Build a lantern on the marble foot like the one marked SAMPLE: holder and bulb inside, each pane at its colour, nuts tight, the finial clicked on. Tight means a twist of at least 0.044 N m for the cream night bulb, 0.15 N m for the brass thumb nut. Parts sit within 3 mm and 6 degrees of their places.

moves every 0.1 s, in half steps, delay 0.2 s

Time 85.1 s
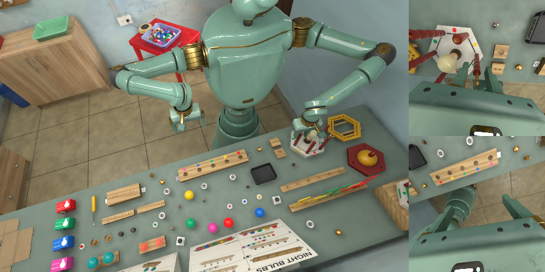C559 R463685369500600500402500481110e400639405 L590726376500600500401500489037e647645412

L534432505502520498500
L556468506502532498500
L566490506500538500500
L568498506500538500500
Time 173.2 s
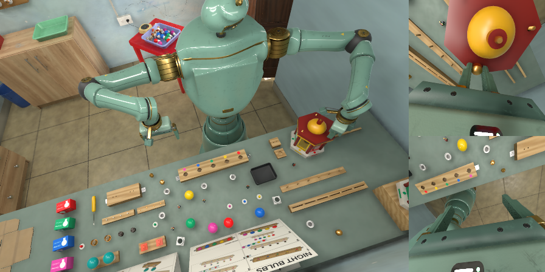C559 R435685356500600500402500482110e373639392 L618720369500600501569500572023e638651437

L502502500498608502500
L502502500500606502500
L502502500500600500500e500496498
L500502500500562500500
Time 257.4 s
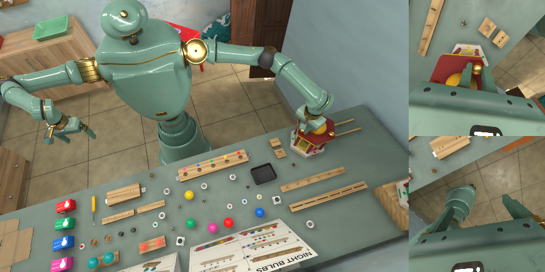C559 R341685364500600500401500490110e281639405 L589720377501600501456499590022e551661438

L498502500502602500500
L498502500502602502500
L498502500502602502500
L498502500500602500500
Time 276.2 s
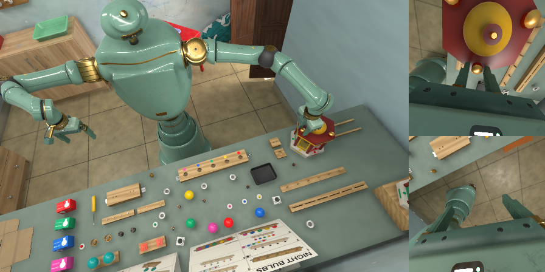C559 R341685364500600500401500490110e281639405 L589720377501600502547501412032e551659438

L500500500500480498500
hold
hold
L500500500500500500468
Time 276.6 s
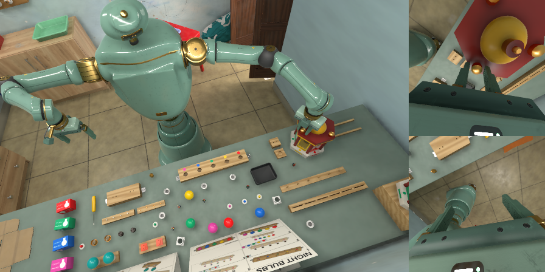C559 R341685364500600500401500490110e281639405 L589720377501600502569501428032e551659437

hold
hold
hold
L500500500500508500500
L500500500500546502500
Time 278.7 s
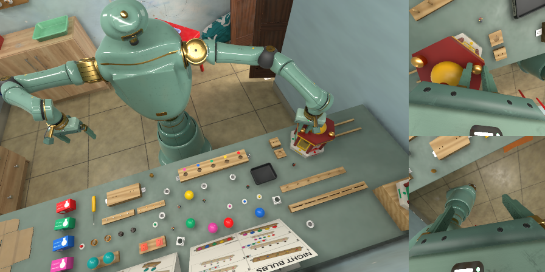C559 R341685364500600500401500490110e281639405 L589720377501600501414500552022e551660437

L498500500500606500500
L498500500500606500500
L500500500502608500500
L500500500502606500500
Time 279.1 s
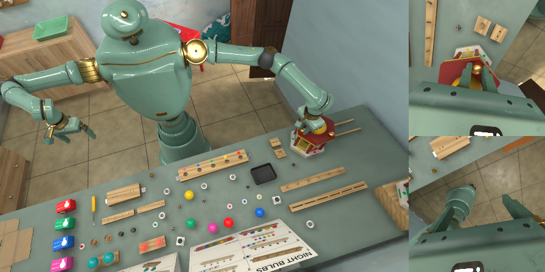C559 R341685364500600500401500490110e281639405 L589720377501600501479499598022e551661438

L500500500500606500500
L500500500500608500500
L500500500500610502500
L500500500502608502500
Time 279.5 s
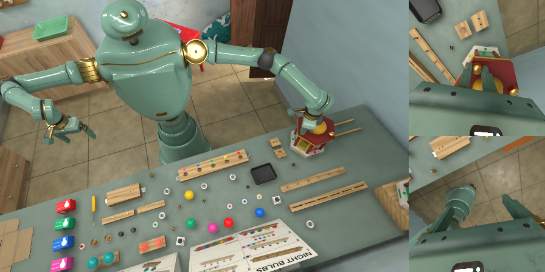C559 R341685364500600500401500490110e281639405 L589720377501600501556498583022e550662438

L500500500502600500500
L500500502500564500500
L500500502500524500500
hold
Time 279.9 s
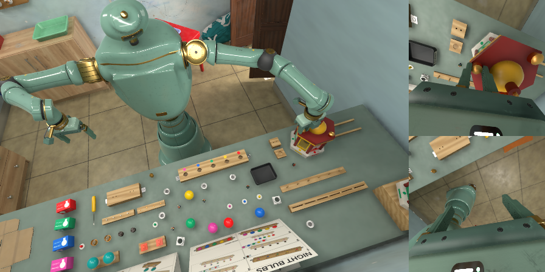C559 R341685364500600500401500490110e281639405 L589720376501600502597499524024e550663437

hold
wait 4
L500500502500500500511
hold
hold
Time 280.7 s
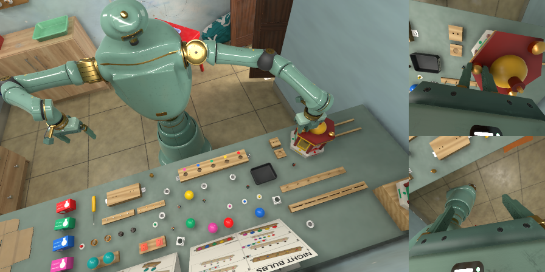C559 R341685364500600500401500490110e281639405 L589720377501600502598499519023e550663437

hold
L500498500498476500500
L500498500498432500500
L500498502500402500500
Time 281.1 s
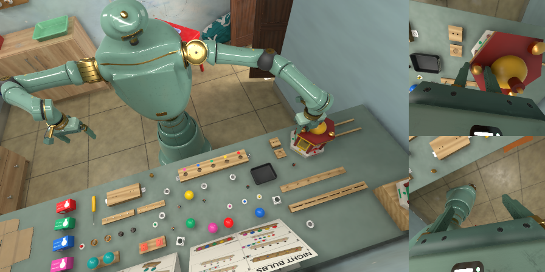C559 R341685364500600500401500490110e281639405 L589720377501600502598499519034e550663437

L500498500500394500500
L500498500500394500500
L500498500500392500500
L500496502500392498500
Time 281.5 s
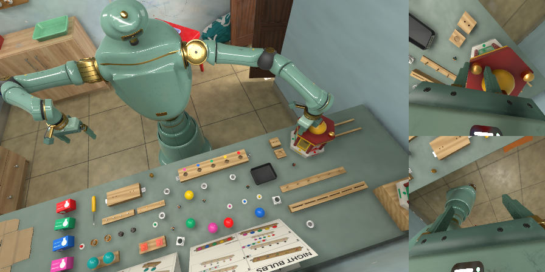C559 R341685364500600500401500490110e281639405 L589720377501600501559499581034e550662437

L500496502500394498500
L500498500498392500500
L500498500498392500500
L500498500500394500500
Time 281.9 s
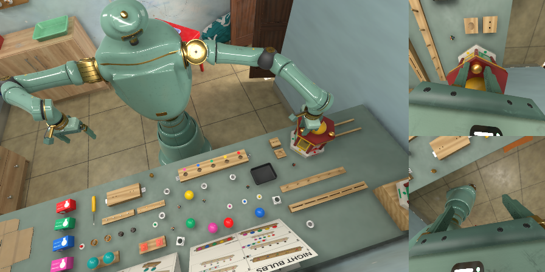C559 R341685364500600500401500490110e281639405 L589719377501600502480498598034e551661438

L500498502500392500500
L500498502500392500500
L500496500498392500500
L500498500498418500500
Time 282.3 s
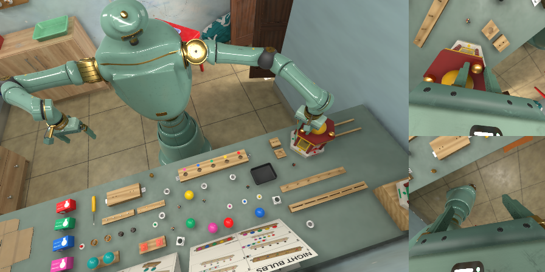C559 R341685364500600500401500490110e281639405 L589719377501600502420500561034e551661438

L500498502500462500500
hold
hold
L500468500500500500508
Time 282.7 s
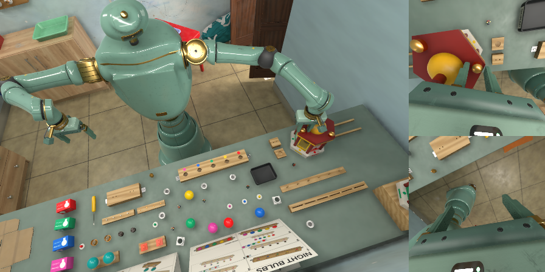C559 R341685364500600500401500490110e281639405 L589719377501600502400501506034e551660438

L494436499
L470436496
L442456492
L419482489500498500500
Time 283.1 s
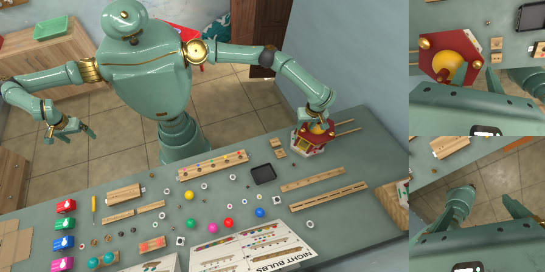C559 R341685364500600500401500490110e281639405 L588710376501600501400501506042e551658439

L400506487
L391518485502498502500
L391520483500496502500
L391520483
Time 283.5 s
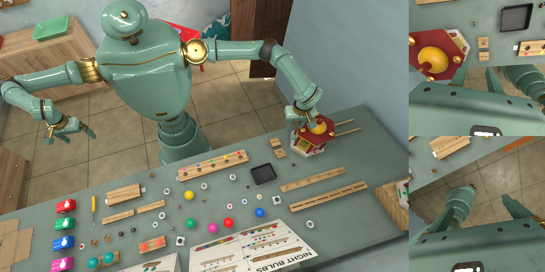C559 R341685364500600500401500490110e281639405 L569708373502600501400502505042e552655443

L391518485500498502500
L391518485502498502500e497516475
L391518483502498502500
L391518483500498502500
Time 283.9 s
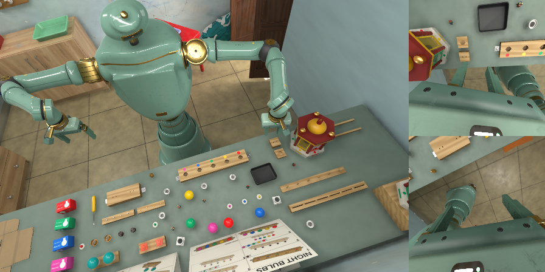C559 R341685364500600500401500490110e281639405 L545712370502600501400502503042e551657440

L391520485500498502500
L393518484500498502500
L393518484500498502500
L391516485500498502500
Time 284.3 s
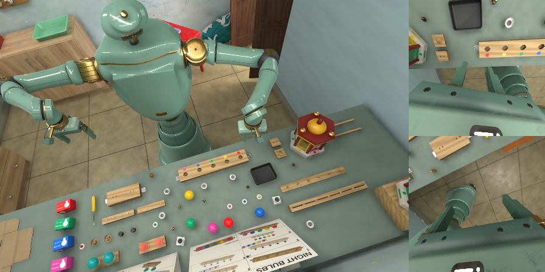C559 R341685364500600500401500490110e281639405 L524715366502600501400502501042e550662433

L391516485500498502500
L393518484500496502500
L393518484
L393516486500498502500
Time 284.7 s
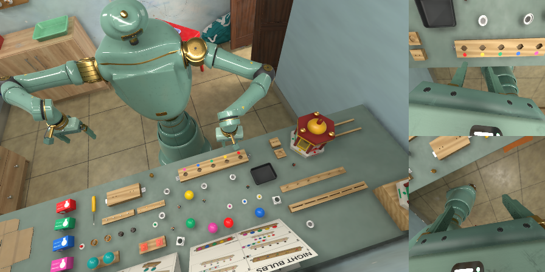C559 R341685364500600500401500490110e281639405 L498720362501600501400501499042e542672415

L393516486
L393516484500498500500e433530431
L393516484500496500500
L393516486
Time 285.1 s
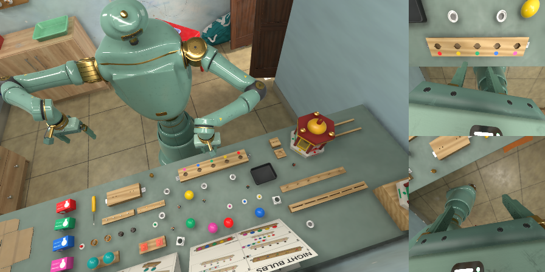C559 R341685364500600500401500490110e281639405 L474724358501600501400501497042e529678398

L395516486498498502500
L395516486e416520452
L393516486500498502500e409522456
L393518486500496502500e406518462
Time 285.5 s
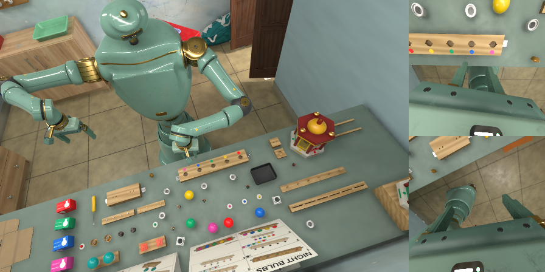C559 R341685364500600500401500490110e281639405 L450728354502600500400502495042e511682385

L393518484e404514470
L393516484500498502500e401512477
L395520486500498502500e399512485
L400534487498498502500e402518498
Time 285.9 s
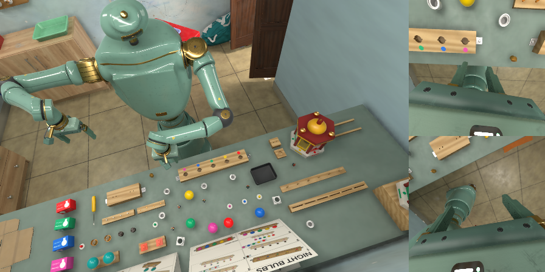C559 R341685364500600500401500490110e281639405 L430731350502600501400502493042e495684378

L407548487498498502500e404526509
L419566487
L433574490500498502500
L462548494
